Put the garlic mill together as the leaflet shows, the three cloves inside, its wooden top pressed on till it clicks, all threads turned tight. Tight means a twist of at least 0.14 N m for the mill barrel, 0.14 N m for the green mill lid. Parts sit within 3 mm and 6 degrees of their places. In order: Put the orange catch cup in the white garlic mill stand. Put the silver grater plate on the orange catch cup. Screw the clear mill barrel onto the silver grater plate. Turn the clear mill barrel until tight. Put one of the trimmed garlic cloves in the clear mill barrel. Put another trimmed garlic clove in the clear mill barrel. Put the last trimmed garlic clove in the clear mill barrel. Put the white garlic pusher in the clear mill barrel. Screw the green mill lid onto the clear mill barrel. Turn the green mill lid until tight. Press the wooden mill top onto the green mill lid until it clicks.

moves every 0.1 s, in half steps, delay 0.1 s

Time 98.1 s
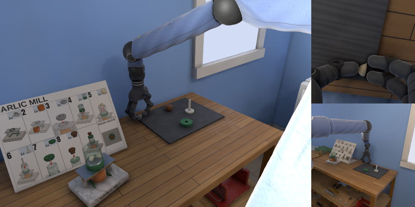C527 R471643493500600500424500435011t500482658i515516660m485516660e560512442

Rt500503500i500495500m500495500
Rt500500501i500495500m500499500
Rt500498500i500495500m500501500
Rt500499500i500501500m500499500
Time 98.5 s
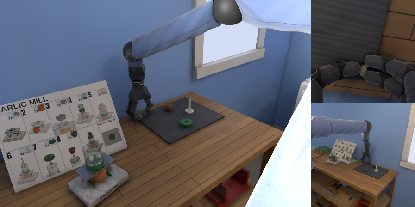C527 R471643493500600500424500435005t500483658i515510660m485513660e560512442

Rt500502499i500501500m500498499
Rt500503499i500501500m500497499
R501496496
R501490496i500499500
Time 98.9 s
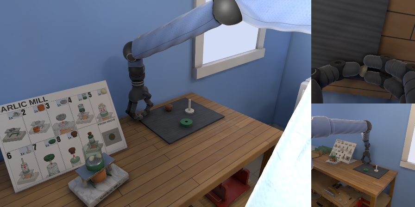C527 R471643492500600500424500435004t500484658i515510659m485512659e560512442

R499480496m500498500
R499472498t500501500
R501474498
R501482498
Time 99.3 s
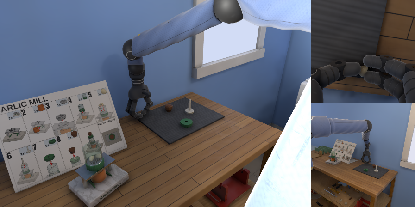C527 R471639492500600500424500435004t500485658i515509659m485512660e561509443

R499490498
hold
hold
hold
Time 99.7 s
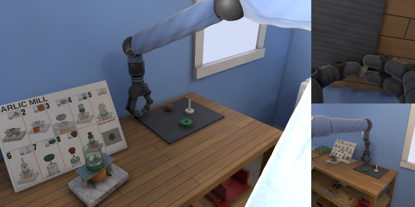C527 R471638493500600500424500435003t500485658i515509659m485512660e561509443

hold
hold
hold
R501496498m500498499
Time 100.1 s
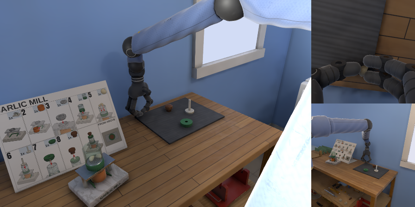C527 R471638492500600500424500435003t500485658i515509659m485512660e561509443

hold
hold
hold
R500486494
R500472485
